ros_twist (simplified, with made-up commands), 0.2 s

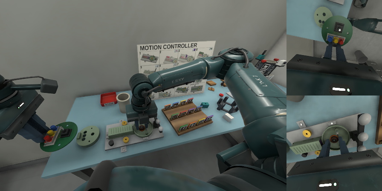R 341 -99 38, 0 -1 -100, -11 -99 1, 28. L 325 188 163, 0 0 -100, -100 10 0, 14. Base. Head -19 40. Camera 110 -28 413, 72 -25 -64, -32 -95 0

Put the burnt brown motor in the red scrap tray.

right_twist: {linear: {x: -0.001, y: 0.000, z: -0.019}, angular: {x: 0.00, y: 0.00, z: 0.00}}
right_gripper: {position: 0.028}
left_twist: {linear: {x: 0.000, y: 0.000, z: 0.000}, angular: {x: 0.00, y: 0.00, z: 0.00}}
left_gripper: {position: 0.008}
cmd_vel: {linear: {x: 0.000, y: 0.000}, angular: {z: 0.00}}
head: {pan: 0.00, tilt: 0.00}
